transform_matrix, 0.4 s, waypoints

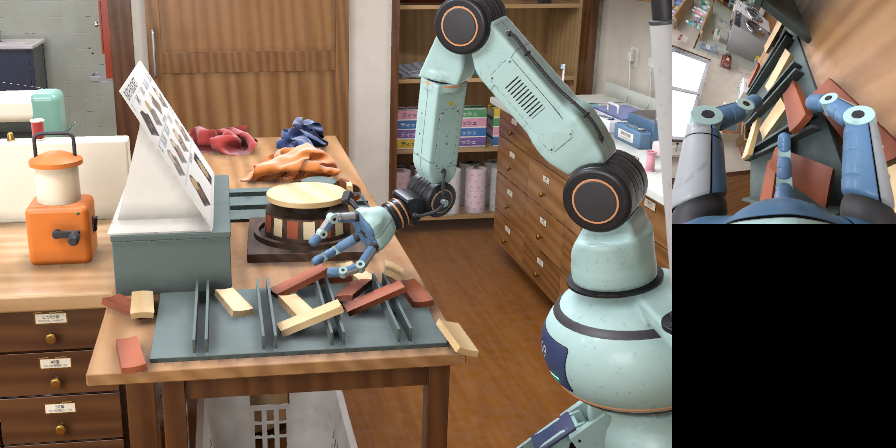R 449 -101 72, 85 38 -37, -33 -15 -93, 56, tips 0 -36 147, 32 18 147, -31 19 146. Base. Camera 489 1480 633, -4 -95 -30, -100 4 0
matrix: 0.409 -0.335 0.849 0.449 -0.912 -0.151 0.380 -0.101 0.001 -0.930 -0.367 0.072; gripper: 0.056; thumb: 0.000 -0.036 0.147; index: 0.032 0.018 0.147; middle: -0.031 0.019 0.146
base: 0.000 0.000 0.000

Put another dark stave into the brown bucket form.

matrix: 0.409 -0.335 0.849 0.448 -0.912 -0.151 0.380 -0.101 0.001 -0.930 -0.367 0.056; index: 0.032 0.019 0.147
